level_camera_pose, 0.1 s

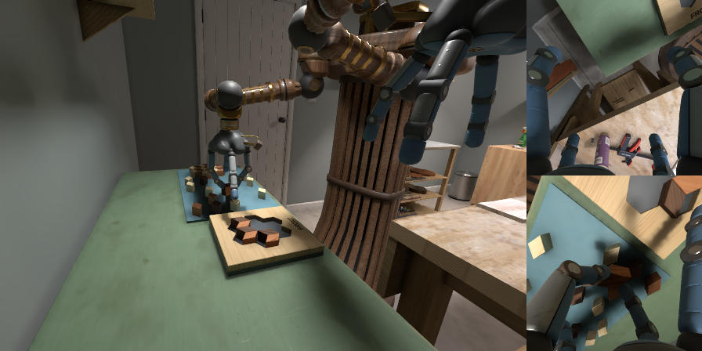R -102 272 768, 0 100 1, -97 0 -24, 26, tips 0 -23 179, 136 0 166, 0 23 180, -135 0 167. L 246 43 314, 0 100 0, -59 0 81, 195, tips 0 110 179, 110 0 179, 0 -110 179, -110 0 179. Base. Camera 377, 1 30 95, 100 -4 0
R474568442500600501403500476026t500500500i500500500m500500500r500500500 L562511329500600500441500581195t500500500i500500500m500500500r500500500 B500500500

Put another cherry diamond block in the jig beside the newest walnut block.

R482568431500600500401500485011t500502499i505500496m500496499r494500495 L562511328500600500441500581195
